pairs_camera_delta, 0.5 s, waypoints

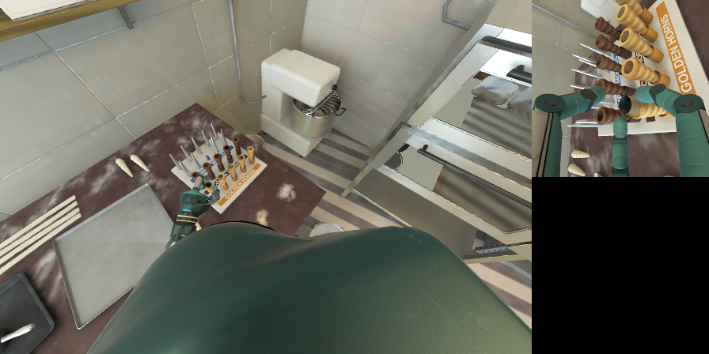R -225 30 682, 9 -51 86, -5 86 51, 42, tips 0 -29 152, 25 15 152, -25 15 153. Base. Camera 1534, 0 -50 -86

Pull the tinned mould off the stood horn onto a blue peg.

position x=+2 y=-3 z=+3 rotation rx=+0.1 ry=+0.1 rz=+0.0 grip=-22 thumb thumb_x=+0 thumb_y=+12 thumb_z=+0 index index_x=-10 index_y=-6 index_z=+0 middle middle_x=+10 middle_y=-6 middle_z=+0 | base forward=+0 left=+0 turn_left=+0.0
